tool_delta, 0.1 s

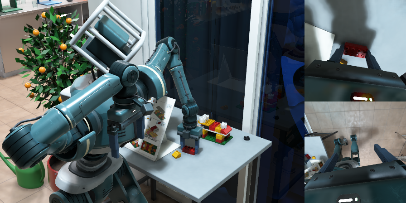R -81 551 950, 0 100 0, -54 0 -84, 110. L 154 969 1605, 1 100 0, 84 0 -54, 62. Base. Camera 988, -1 41 91, 100 3 0

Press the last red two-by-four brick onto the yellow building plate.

L501500488500500501490 B500500500
